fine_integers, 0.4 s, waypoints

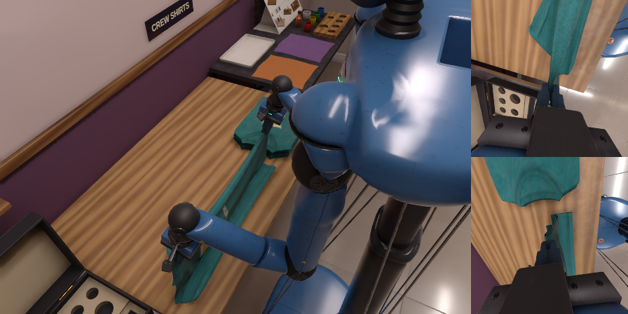R 410 -298 224, 23 0 -97, -97 0 -23, 5. L 410 319 224, 24 0 -97, -97 0 -24, 7. Base. Camera -8 702 1144, 35 -62 -70, -89 -46 -3
41045,-29771,22399,-20982,20942,-2470,484,40986,31943,22357,-20976,20952,-2532,733,0,0,0

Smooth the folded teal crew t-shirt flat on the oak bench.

42712,-29807,21210,-21174,21144,-2124,640,42539,31936,21161,-21178,21154,-2161,624,2,7,0
